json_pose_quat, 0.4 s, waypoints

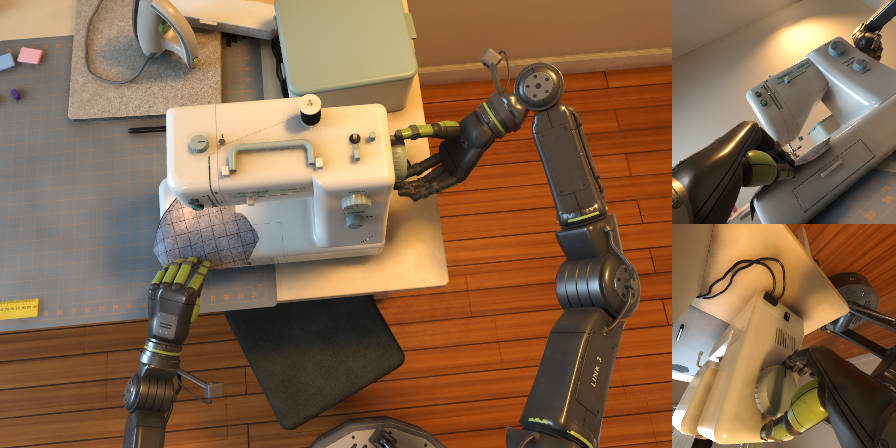R 448 -512 233, 59 80 6, -24 25 -94, 86, tips 15 -4 125, 21 98 126, 3 98 126, -12 97 122, -27 98 106. L 612 -192 83, 37 -79 -49, -20 45 -87, 0, tips 15 -40 126, 22 -52 126, 3 -49 127, -13 -47 122, -28 -49 109. Camera 313 -182 1050, 17 -22 -96, -77 -64 1
{"right": {"position": [0.448, -0.512, 0.233], "rotation": [0.721, -0.605, 0.322, -0.104], "gripper": 0.086, "thumb": [0.015, -0.004, 0.125], "index": [0.021, 0.098, 0.126], "middle": [0.003, 0.098, 0.126], "ring": [-0.012, 0.097, 0.122], "little": [-0.027, 0.098, 0.106]}, "left": {"position": [0.612, -0.192, 0.083], "rotation": [0.111, -0.183, 0.844, -0.491], "gripper": 0.000, "thumb": [0.015, -0.040, 0.126], "index": [0.022, -0.052, 0.126], "middle": [0.003, -0.049, 0.127], "ring": [-0.013, -0.047, 0.122], "little": [-0.028, -0.049, 0.109]}}

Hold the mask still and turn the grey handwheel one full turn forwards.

{"right": {"position": [0.449, -0.513, 0.232], "gripper": 0.082, "thumb": [0.015, 0.001, 0.125], "index": [0.021, 0.093, 0.126], "middle": [0.004, 0.093, 0.126], "ring": [-0.012, 0.092, 0.122], "little": [-0.027, 0.094, 0.107]}, "left": {"position": [0.612, -0.193, 0.081], "rotation": [0.110, -0.184, 0.845, -0.490], "thumb": [0.015, -0.054, 0.122], "index": [0.021, -0.043, 0.123], "middle": [0.004, -0.045, 0.125], "ring": [-0.012, -0.048, 0.122]}}
